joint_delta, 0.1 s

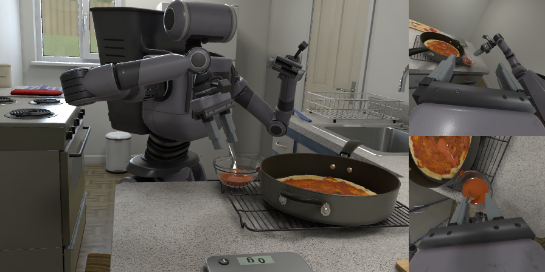R joints 105 80 -87 120 -86 83 58, 414 -345 1044, 36 13 -92, -26 -94 -24, 37. L joints 42 27 -5 131 -89 70 15, 370 85 1205, 27 -96 -7, -90 -27 34, 94. Torso joints 364. Camera 907 -1187 1280, -54 81 -23, 83 56 5

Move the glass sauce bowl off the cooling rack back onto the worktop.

R471558493493498421350500
